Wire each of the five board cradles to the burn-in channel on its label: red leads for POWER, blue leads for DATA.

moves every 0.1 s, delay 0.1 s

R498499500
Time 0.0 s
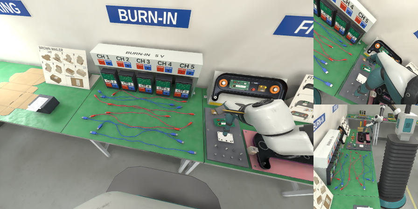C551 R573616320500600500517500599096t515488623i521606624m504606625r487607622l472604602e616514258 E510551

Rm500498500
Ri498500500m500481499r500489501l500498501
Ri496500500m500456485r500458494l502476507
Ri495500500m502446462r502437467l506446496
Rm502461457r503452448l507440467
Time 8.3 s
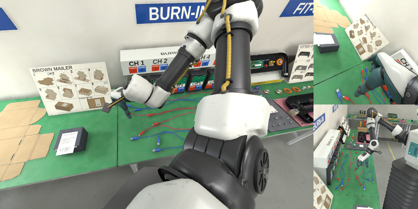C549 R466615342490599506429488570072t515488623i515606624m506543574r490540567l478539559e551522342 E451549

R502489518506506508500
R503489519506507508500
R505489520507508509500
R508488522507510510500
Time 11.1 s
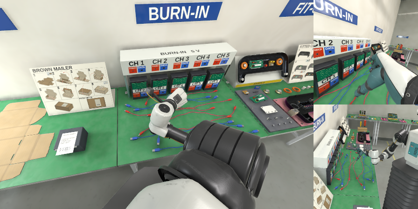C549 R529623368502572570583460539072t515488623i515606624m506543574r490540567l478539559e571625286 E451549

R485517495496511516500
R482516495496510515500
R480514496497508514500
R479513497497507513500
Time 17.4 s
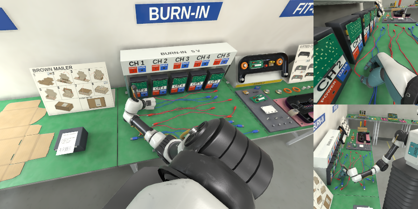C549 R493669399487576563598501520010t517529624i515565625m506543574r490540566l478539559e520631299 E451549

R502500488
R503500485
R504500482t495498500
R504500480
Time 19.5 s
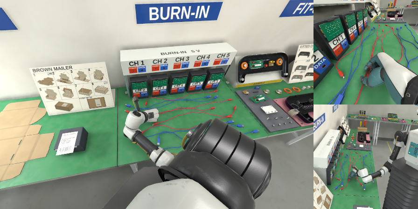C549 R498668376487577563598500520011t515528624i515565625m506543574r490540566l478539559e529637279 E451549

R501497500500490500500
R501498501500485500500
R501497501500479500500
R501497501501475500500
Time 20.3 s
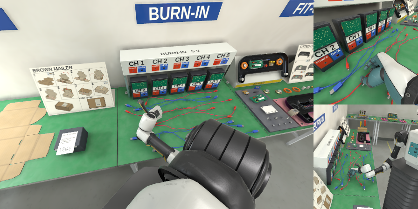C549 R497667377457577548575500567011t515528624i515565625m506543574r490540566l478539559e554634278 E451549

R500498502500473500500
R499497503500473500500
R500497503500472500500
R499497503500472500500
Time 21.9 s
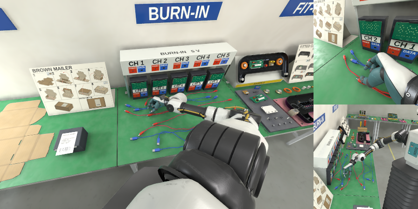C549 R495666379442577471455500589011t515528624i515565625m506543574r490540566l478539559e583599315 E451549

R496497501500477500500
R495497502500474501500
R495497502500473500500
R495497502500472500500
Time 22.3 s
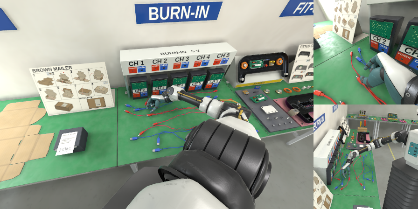C549 R495666379455577454429500570011t515528624i515565625m506543574r490540566l478539559e572603321 E451549

R495498501500472500500
R495498500500475500500
R496498500500479499500
R498498500500483499500
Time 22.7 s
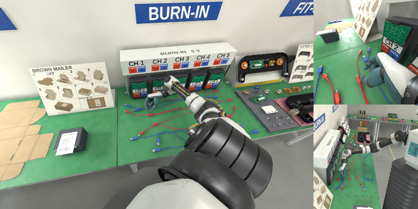C549 R494666380473576442409500542011t515528624i515565625m506543574r490540566l478539559e553607328 E451549

R498498499500488500500
hold
hold
hold
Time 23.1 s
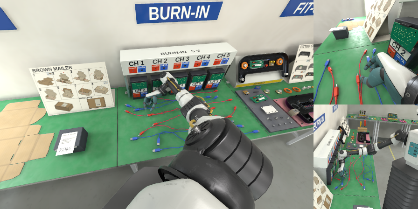C549 R494666380481576438404500529011t515528624i515565625m506543574r490540566l478539559e546606331 E451549

R501498498
hold
R501492499500501499500
R501483499501503498500
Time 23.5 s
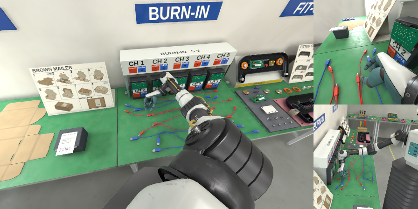C549 R494666380481576438404500529011t515528624i515565625m506543574r490540566l478539559e547606331 E451549

R502474500501505496500
R503468499501507495500
R504471500500506496500
R505481500500505497500
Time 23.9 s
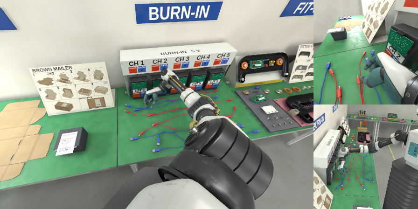C549 R495656380481578441407505536011t515528624i515565625m506543574r490540566l478539559e558603329 E451549

R504491501
R501496500
hold
hold
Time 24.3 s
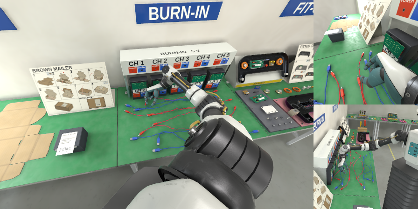C549 R496653381481578441408506539011t515528624i515565625m506543574r490540566l478539559e560602329 E451549

hold
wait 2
R501498499
hold
hold
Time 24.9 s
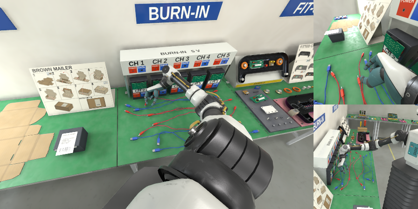C549 R496653381480578441408506539011t515528624i515565625m506543574r490540566l478539559e560601329 E451549

hold
B501501498
B505508487
B513520469
B521531452
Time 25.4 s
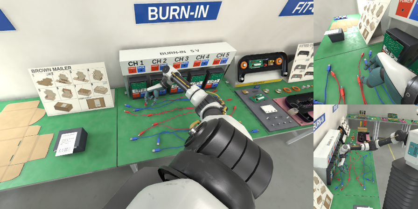C549 R495653381480578441408506539011t515528624i515565625m506543574r490540566l478539559e559601327 E451549

B526537441
B528539438
B526537443
B521530453
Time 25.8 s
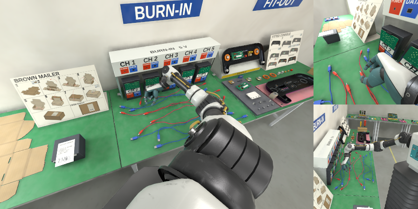C549 R496652381481579441408506539011t515528624i515565625m506543574r490540566l478539559e561602329 E451549

B513518470
hold
hold
hold
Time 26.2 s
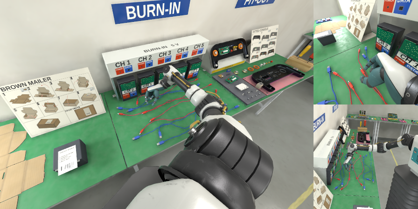C549 R497653382481578441408506539011t515528624i515565625m506543574r490540566l478539559e562601330 E451549

hold
R496497496
hold
hold
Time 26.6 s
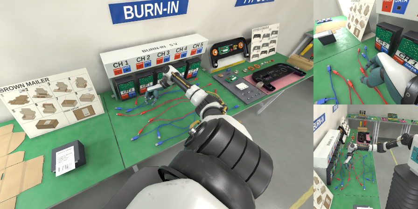C549 R496653381480578441408506539011t515528624i515565625m506543574r490540566l478539559e560602329 E451549

hold
hold
hold
hold
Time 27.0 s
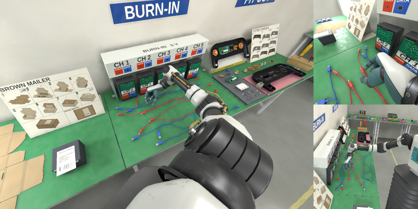C549 R496653381481578441408506539011t515528624i515565625m506543574r490540566l478539559e560601329 E451549

R497496498500504500500
R494496498500509501500
R493500499501514501500
R493505498501518502500
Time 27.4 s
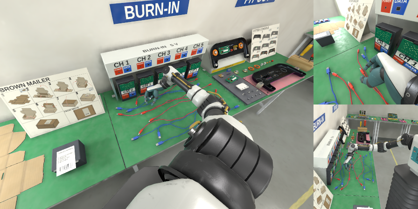C549 R495653381476578443411506546011t515528624i515565625m506543574r490540566l478539559e565600328 E451549

R495509498501522502500
R497512498501524503500
R499514498501525503500
R499515497501524502500
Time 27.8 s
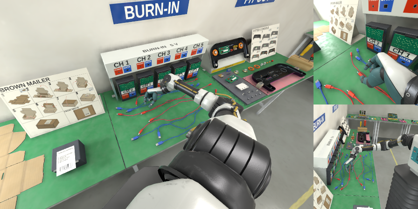C549 R492657381458578454428503570011t515528624i515565625m506543574r490540566l478539559e576598323 E451549

R499514497501522502500
R499512497501519502500
R499511498500514502500
R499510498500509501500
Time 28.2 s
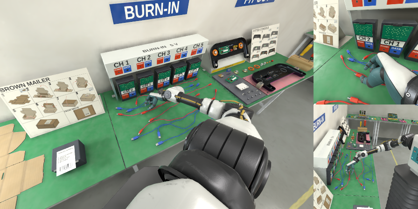C549 R492663381445577468451500587011t515528624i515565625m506543574r490540566l478539559e580601316 E451549

R499506499
R499502499500502500500
hold
hold
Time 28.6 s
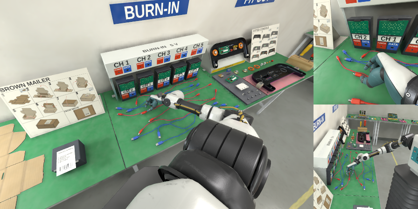C549 R491665381442577472456500590011t515528624i515565625m506543574r490540566l478539559e580604314 E451549

hold
hold
hold
R498498499
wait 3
R499497498500504499500
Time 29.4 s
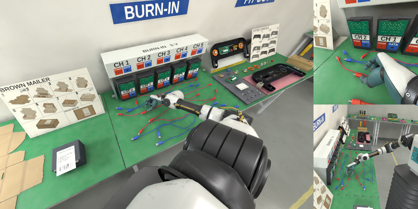C549 R491665381442576472456500590011t515528624i515565625m506543574r490540566l478539559e579604314 E451549

R499494498498510498500
R499491497497515496500
R499489497497519496500
R498489496496523495500
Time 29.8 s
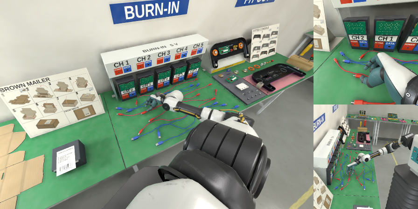C549 R491663381442578478469504595011t515528624i515565625m506543574r490540566l478539559e581606310 E451549

R498489497495526495500
R498488498495527494500
R498488498495527494500
R497488498495528494500
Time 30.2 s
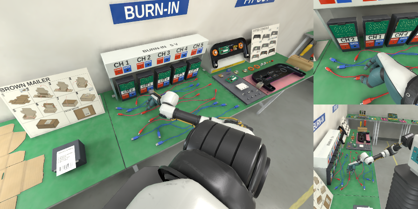C549 R491659381442581493504511599011t515528624i515565625m506543574r490540566l478539559e577613304 E451549

R497488498495528494500
R496488497495527494500
R496488497495527494500
R495489497496525494500
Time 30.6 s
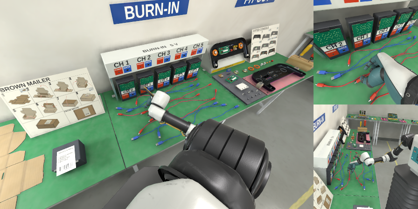C549 R491655381449586508541516590011t515528624i515565625m506543574r490540566l478539559e561625299 E451549

R495490497496522495500
R495494497496517496500
R495498497497513497500
R496501498498507498500
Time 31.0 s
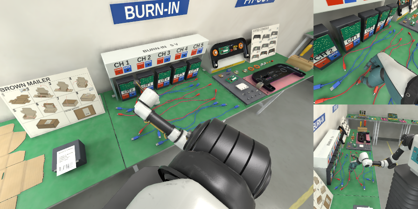C549 R490652380458589517565517574011t515528624i515565625m506543574r490540566l478539559e545631297 E451549

hold
hold
hold
B499499502
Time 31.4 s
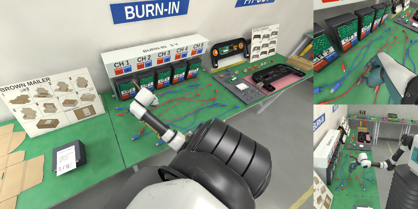C549 R489653380459590517568517571011t515528624i515565625m506543574r490540566l478539559e543632297 E451549

B496494509
B492486520
B487478531
R503499500 B484471539
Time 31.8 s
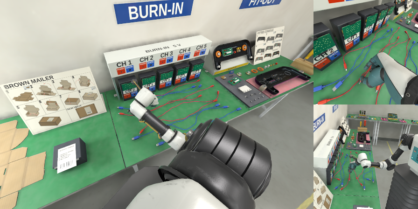C549 R490653381460590517568517571011t515528624i515565625m506543574r490540566l478539559e545632297 E451549

B481467545
B481465548
B481467546
B483470541
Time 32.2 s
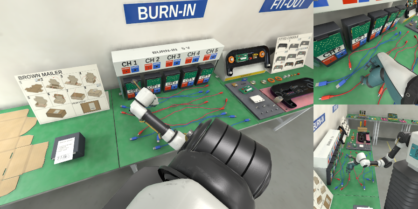C549 R489653380459590517568517571011t515528624i515565625m506543574r490540566l478539559e542632297 E451549

B486476534
B490482525
B495491513
hold
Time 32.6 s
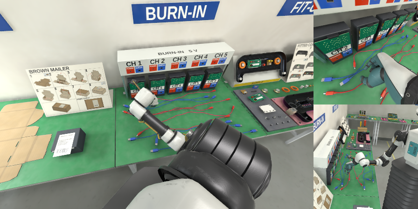C549 R488653379459590517568517571011t515528624i515565625m506543574r490540566l478539559e541632296 E451549

hold
hold
hold
hold
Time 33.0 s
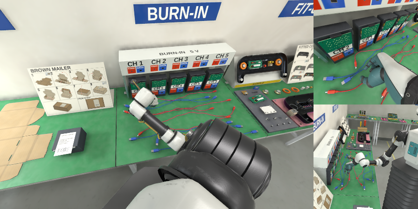C549 R489653380459590517568517571011t515528624i515565625m506543574r490540566l478539559e543632297 E451549

hold
hold
hold
R499498499
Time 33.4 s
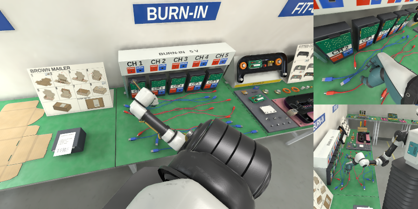C549 R489653380459590517568517571011t515528624i515565625m506543574r490540566l478539559e543632296 E451549

R502495500502504500500
R505492501504508500500
R507493504507513499500
R506498508509516499500
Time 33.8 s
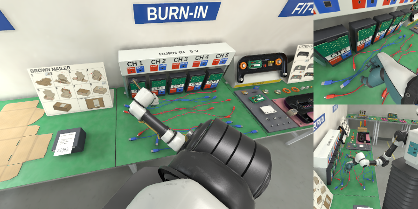C549 R491651381462589526575514565011t515528624i515565625m506543574r490540566l478539559e541632296 E451549

R504505511510519499500
R501510512511521499500
R498512511511522499500
R497513510511521499500
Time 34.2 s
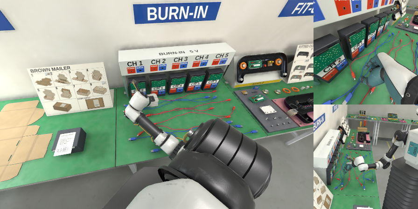C549 R492655387473584547590505543011t515528624i515565625m506543574r490540566l478539559e531634293 E451549

R496513510511519499500
R497513509509517499500
R497512508506512500500
R498510507504507500500
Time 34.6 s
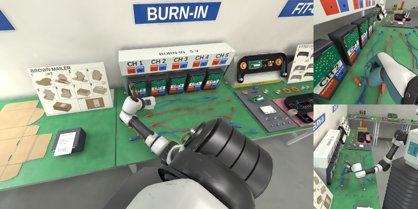C549 R492660391486578561598500522011t515528624i515565625m506543574r490540566l478539559e522633294 E451549

R499506504502503500500
hold
hold
hold
hold
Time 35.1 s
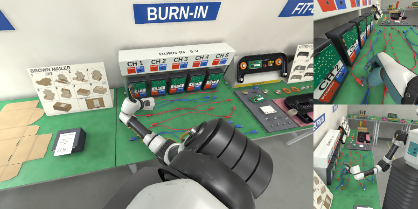C549 R492662393488577563598500519011t515528624i515565625m506543574r490540566l478539559e520633294 E451549

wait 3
R500500502
R499502505
R499505508
R498506508
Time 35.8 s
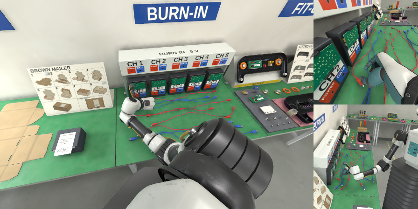C549 R491663395488577563598500519011t515528624i515565625m506543574r490540566l478539559e520632296 E451549

R498507507
R498508506
R499508504
R500507502
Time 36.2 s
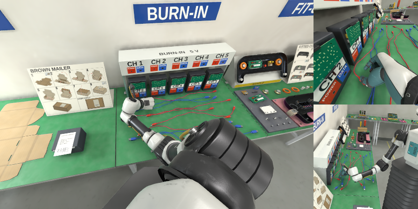C549 R491667397488577563598500519011t515528624i515565625m506543574r490540566l478539559e518631298 E451549

R500505501
R500503500
hold
hold
hold
